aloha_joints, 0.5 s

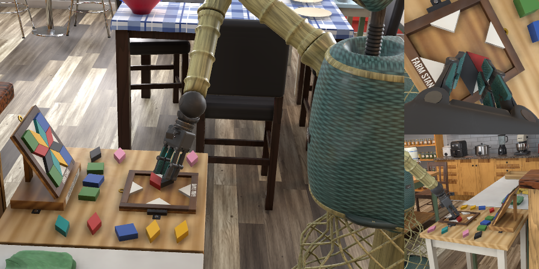R joints 127 27 35 128 63 25 64, 633 -35 56, 31 34 -89, 73 -68 0, 37. Torso joints 597. Camera 441 1729 1021, 4 -90 -42, -100 -6 3
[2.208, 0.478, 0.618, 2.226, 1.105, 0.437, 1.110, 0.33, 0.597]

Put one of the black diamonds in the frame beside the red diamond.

[2.185, 0.484, 0.624, 2.223, 1.076, 0.448, 1.125, 0.24, 0.597]
